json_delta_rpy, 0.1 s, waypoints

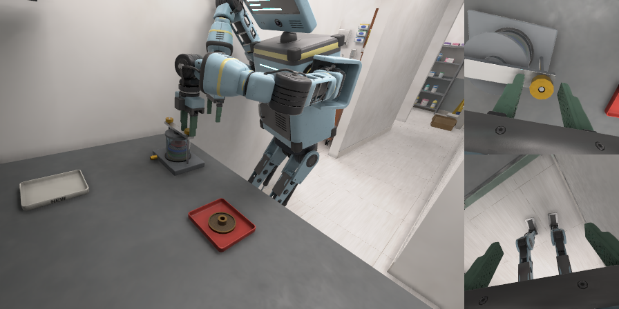R 359 -71 118, 0 0 -100, 0 -100 0, 110. L 544 182 156, 0 1 -100, -27 96 0, 46. Base. Camera 737 904 461, -41 -79 -46, -91 40 12

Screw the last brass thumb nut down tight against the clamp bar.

{"right": {"position": {"x": -0.1, "y": -0.1, "z": 0.1}}, "left": {"position": {"x": 0.1, "y": -0.1, "z": -0.2}, "rotation": {"roll": -0.1, "pitch": -0.1, "yaw": 42.0}}, "base": {"forward": 0.1, "left": 0.2, "turn_left": 0.0}}
